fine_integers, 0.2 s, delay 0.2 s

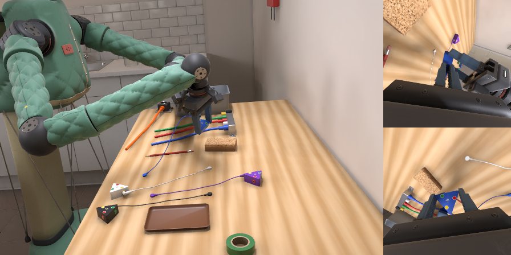R 791 -454 131, 0 29 -96, -47 -84 -26, 55. L 764 -418 150, 46 -67 -58, 37 -45 81, 8. Camera 961 -1620 524, -17 93 -32, 99 15 -8
79130,-45371,13097,-27661,6876,960,5465,76415,-41847,14969,20957,7028,3142,778

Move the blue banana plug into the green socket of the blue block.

79141,-45405,13067,-27657,6874,971,4477,76385,-41083,15332,20940,7024,3150,0
